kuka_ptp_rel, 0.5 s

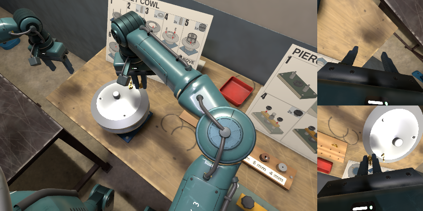R joints 108 10 -97 71 109 -92 39, 505 -8 189, 0 0 -100, -37 93 0, 12. L joints 116 52 -121 85 -73 82 -143, 508 342 119, -1 0 -100, -17 99 0, 68. Torso joints 369. Base. Camera 205 -221 690, 43 23 -87, 38 -92 -5

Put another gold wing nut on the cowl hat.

R: PTP_REL {A1 -0.27, A2 -13.40, A3 3.76, A4 -3.34, A5 0.19, A6 -0.36, A7 -2.86}
R: GRIP(8.8)
L: PTP_REL {A1 -0.07, A2 -0.07, A3 -0.01, A4 -0.03, A5 -0.01, A6 -0.05, A7 0.04}
